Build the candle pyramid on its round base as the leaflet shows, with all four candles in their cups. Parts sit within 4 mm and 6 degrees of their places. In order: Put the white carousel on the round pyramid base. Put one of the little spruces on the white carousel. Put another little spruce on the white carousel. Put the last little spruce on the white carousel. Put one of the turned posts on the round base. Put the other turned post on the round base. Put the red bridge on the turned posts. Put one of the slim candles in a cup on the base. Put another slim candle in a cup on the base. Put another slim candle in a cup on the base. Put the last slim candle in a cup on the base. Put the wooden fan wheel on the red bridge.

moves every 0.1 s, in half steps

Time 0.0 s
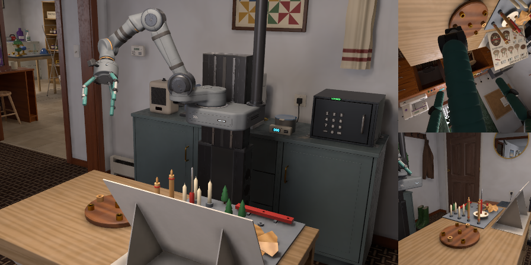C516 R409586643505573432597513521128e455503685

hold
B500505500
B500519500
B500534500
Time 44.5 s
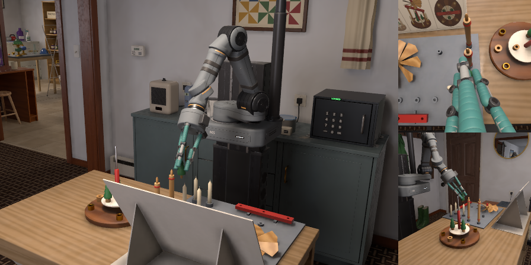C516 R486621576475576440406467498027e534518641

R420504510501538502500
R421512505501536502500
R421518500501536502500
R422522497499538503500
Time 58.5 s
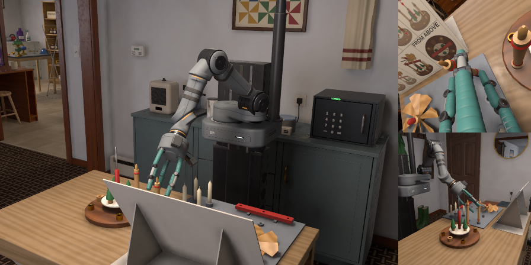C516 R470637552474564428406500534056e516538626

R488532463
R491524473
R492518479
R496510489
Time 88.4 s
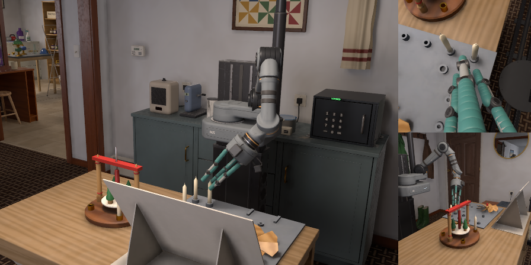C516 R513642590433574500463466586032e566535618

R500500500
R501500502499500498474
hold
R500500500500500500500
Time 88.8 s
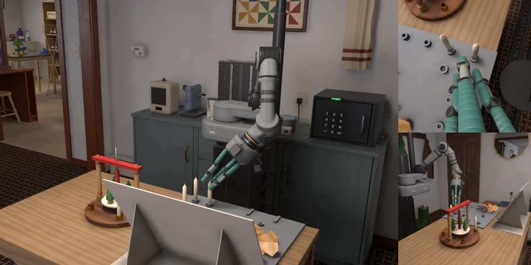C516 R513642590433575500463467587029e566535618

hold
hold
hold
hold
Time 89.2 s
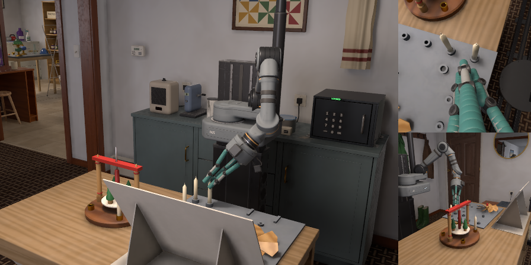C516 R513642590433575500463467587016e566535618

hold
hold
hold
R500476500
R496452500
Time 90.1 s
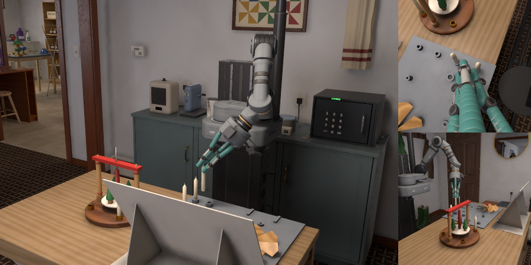C516 R505625589434575495457467584016e561523629

R405456496501482502500e457480537
R399470495501480502500
R397484491498480501500
R396498485498480501500
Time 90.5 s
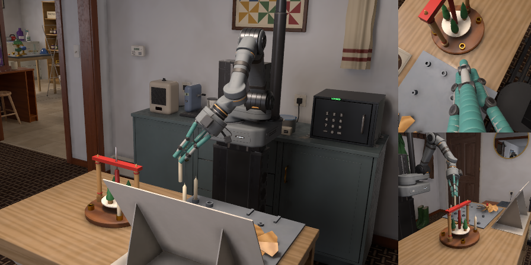C516 R486618589435575488447466578016e550520635

R396514480500480500500
R400526480500480500500
R410538481498482501500
R424548485498484501500
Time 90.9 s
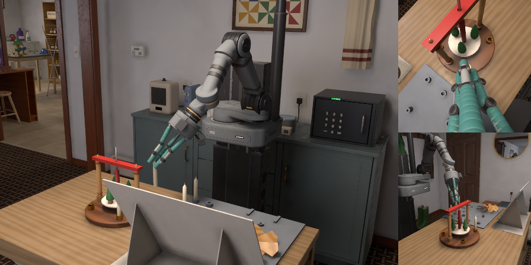C516 R462623585437575478435466568016e535525631

R450550490498490501500
R475542494
R494524497498498501500
hold
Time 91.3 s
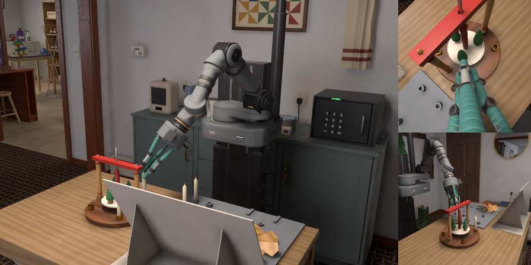C516 R454631584438575475432466565016e529533630

hold
hold
hold
hold
R499510498
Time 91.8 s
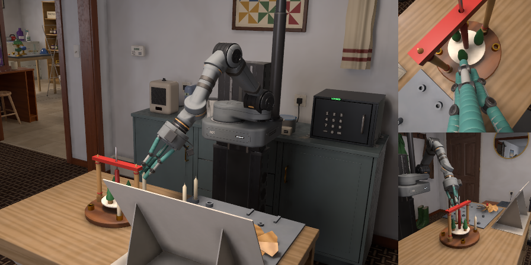C516 R454631584438574475432466565016e529533630

R499518498499500498500
R499522498
R500522500
R500522500
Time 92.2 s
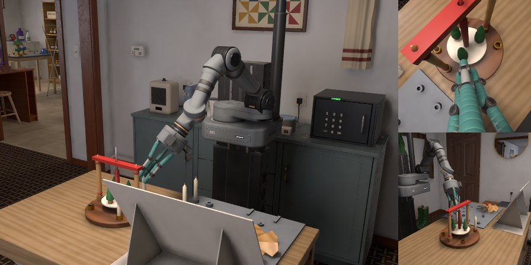C516 R454635584439575474432466565016e528536630

R502524499
R502514499
hold
hold
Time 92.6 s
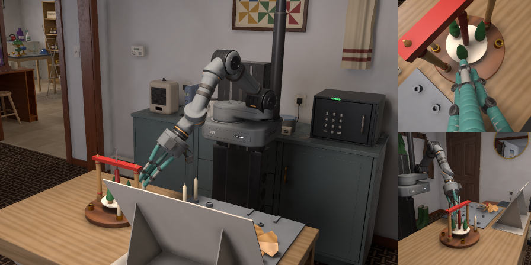C516 R454638584438574474432466565016e528539630

R500504500502500499516
hold
hold
R500500500
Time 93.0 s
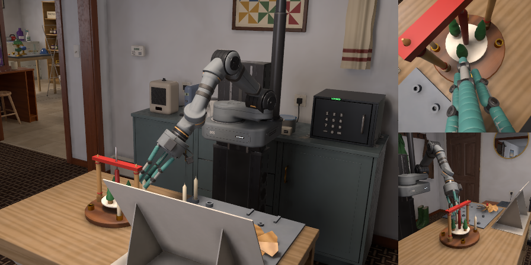C516 R454639584439575475432466565030e528539629

hold
hold
R503496501
R513482506
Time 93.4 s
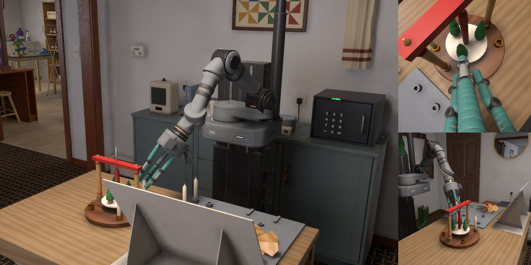C516 R454638584439575475432466565032e528539629

R529466513
R541452518
R550446517
R566444510500506500500
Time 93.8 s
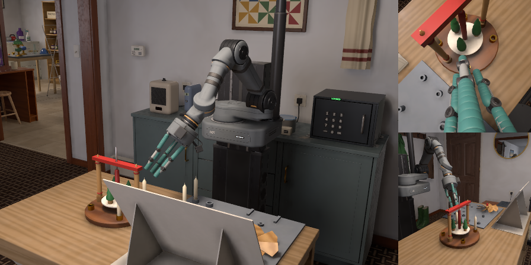C516 R464627587438574474432466565032e535530634

R583444507500512500500
R595452504501516502500
R600464501501518502500
R606486498501518502500
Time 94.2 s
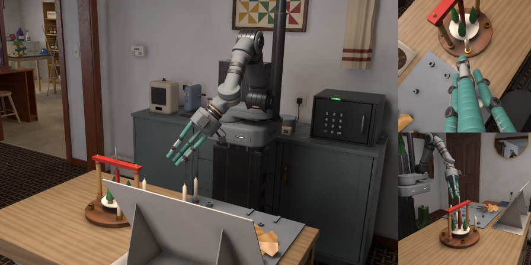C516 R485618587435573481441467573032e550521637

R604510494503518501500
R585534491502516499500
R560550488500512500500
R530554487500506500500
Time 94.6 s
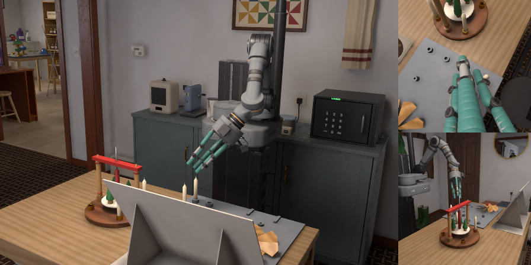C516 R501626585433573487448466579032e560525631

R507546491
R497526495
hold
R500500500500500500500
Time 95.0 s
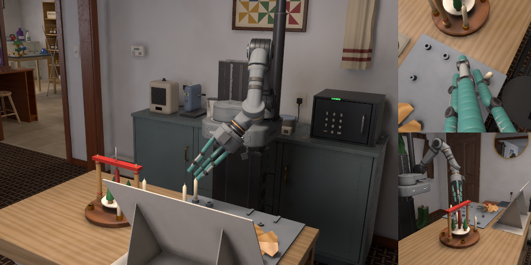C516 R501630584433573488449466579032e559529627

hold
hold
R485514495
R469530491499500498500
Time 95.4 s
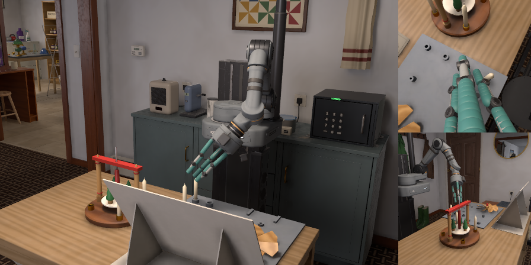C516 R499632583433573488449466579032e559529626

R459540489
R462542490
R471534494500500500500
R479526496
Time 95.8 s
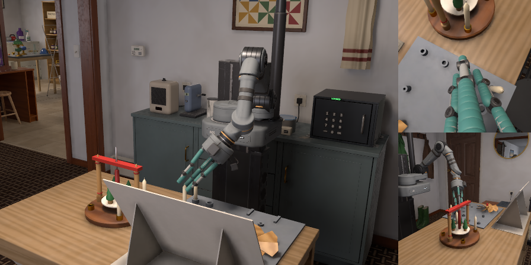C516 R491640582433574488449466579032e552536620

R486514496
hold
hold
R503500501500498500474
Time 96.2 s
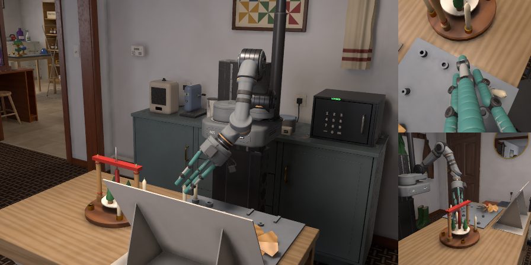C516 R490642581433574488449466579032e551537619

hold
R500500500500500500500
hold
hold
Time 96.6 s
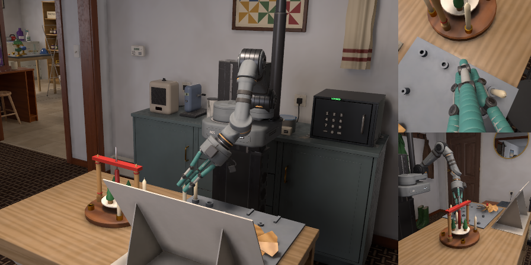C516 R490642581434574488448466579017e551537620

hold
hold
hold
hold
hold
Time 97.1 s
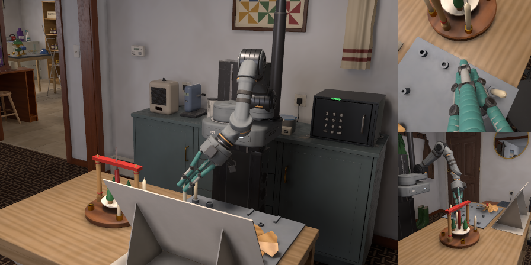C516 R490642581433574488448466579016e551537620

R500476500
R496450500
R477434509
R454432516500504500500
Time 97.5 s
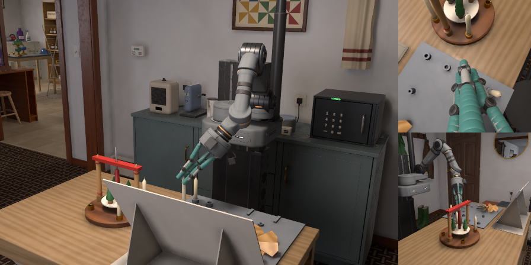C516 R488633582433574488448466579016e551531624

R427440522500506500500
R408452529500506500500
R398464532500506500500
R395472534500506500500
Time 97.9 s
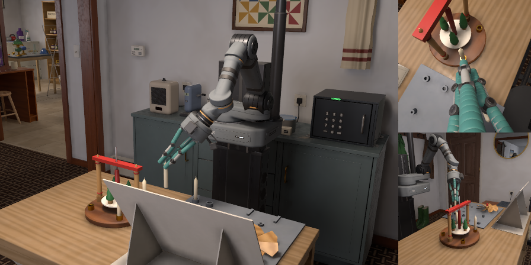C516 R470622588434574491452467581016e542524629

R394484533498506501500
R392498534498506501500
R394512533498506501500
R395524530500506500500
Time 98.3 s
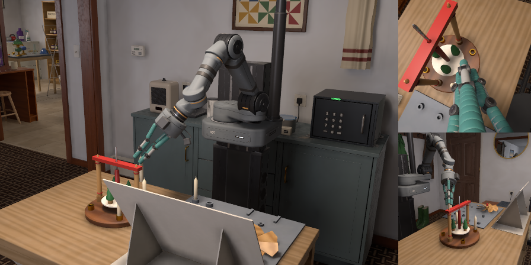C516 R447621596433574494455467583016e528525630

R401536526500504500500
R411542522498504501500
R433538516
R458528511
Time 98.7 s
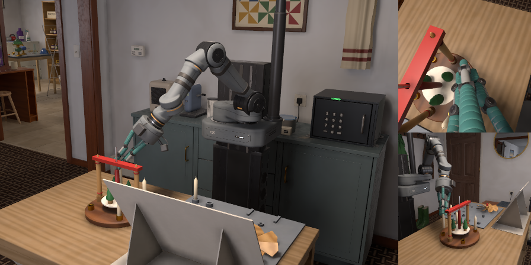C516 R428629601433575496458467585016e513533628

R481516504
hold
hold
hold
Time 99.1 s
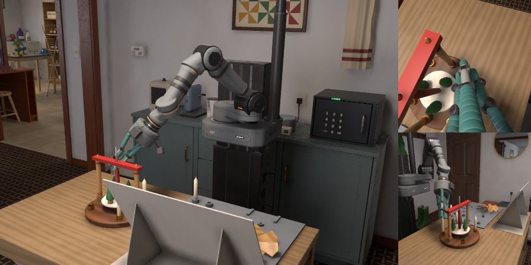C516 R426631602433574496458467584016e511535628

R502508499
R502516499
R502520499501502502500
R502520499
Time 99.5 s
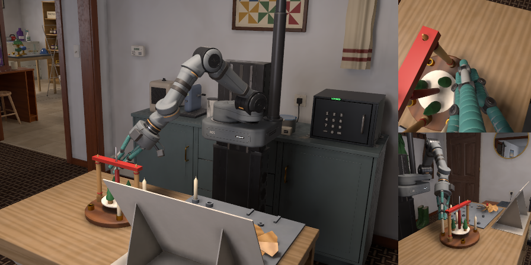C516 R426634602433574496459467585016e511538627

R502522499
R500522500
R500516500
hold
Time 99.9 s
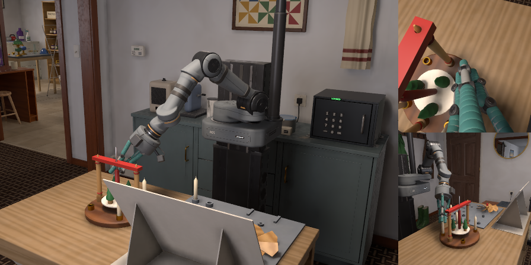C516 R426638602432574497459466585016e510541627

hold
R500502500501498497516
hold
R500500500500500500500
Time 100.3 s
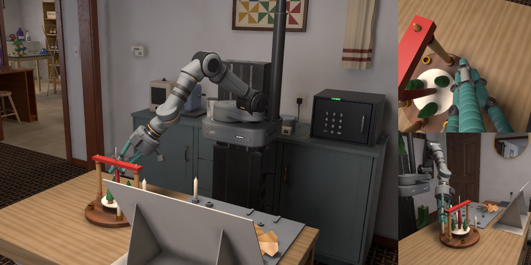C516 R426639602433574496458466584024e510541627

hold
hold
R498500501
R505492501
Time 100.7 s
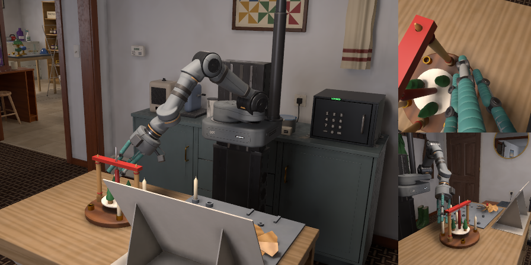C516 R426638602433574496458466584032e510541627

R523474503
R539458503
R549450504
R561446501500502500500
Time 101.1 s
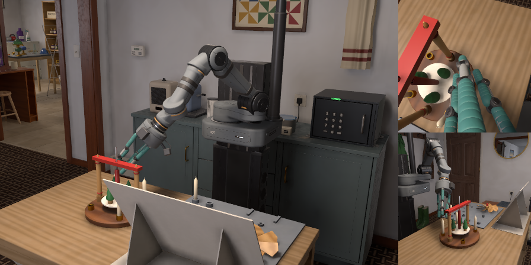C516 R433630602432574496458466584032e517534629

R579444500500506500500
R596450497502510499500
R604466494502510499500
R592484494502510499500
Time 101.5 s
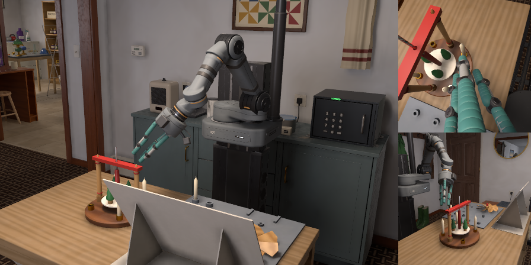C516 R452620601432573499463467587032e533525632

R571498495502508499500
R548504495502506499500
R526504496502504499500
R527506498502504499500
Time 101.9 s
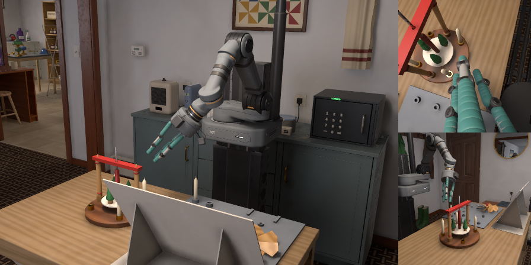C516 R463620600432573502466467588032e539524631

R549510497501506497500
R578514494500508500500
R598518493500510500500
R608522494502510499500
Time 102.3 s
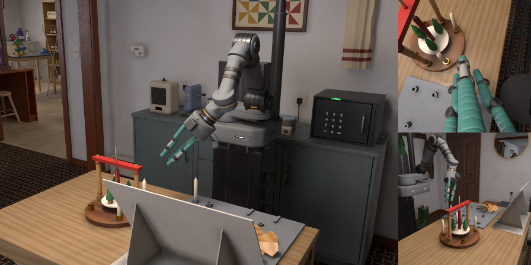C516 R479623599433574506471467590032e547524630

R608522494502510499500
R605524493500510500500
R601524494500508500500
R585522494502506499500
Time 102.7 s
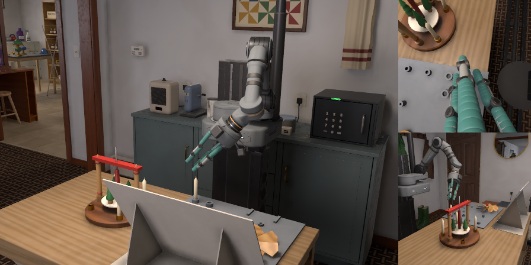C516 R502628597433574510477467592032e560527626

R560518495
R533512497
R512506500
R503502501
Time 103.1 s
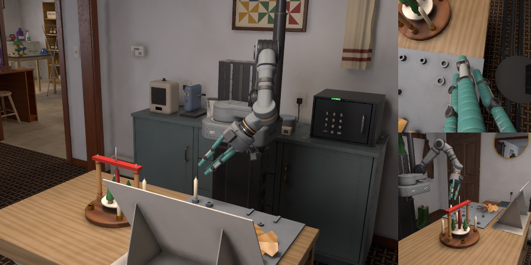C516 R511630596434574511478466592032e565529624

hold
hold
R484516500
R469534502
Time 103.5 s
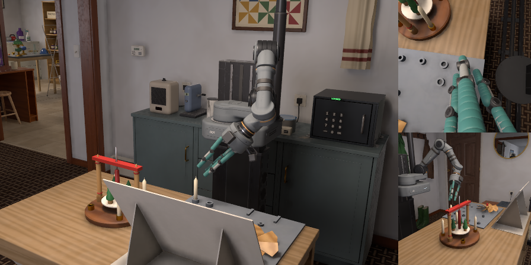C516 R509633597434574511478466592032e564530624

R461542505499502498500
R464540505
R471534506
R477526504
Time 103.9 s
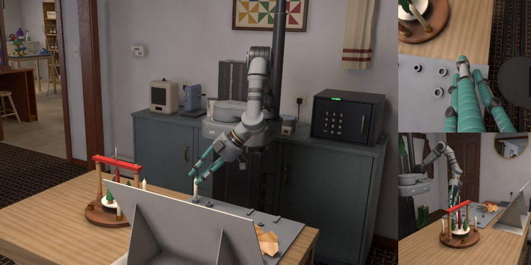C516 R501641598434575512479467592032e558535619

R487514501
R496504500
hold
R500500500500500500474
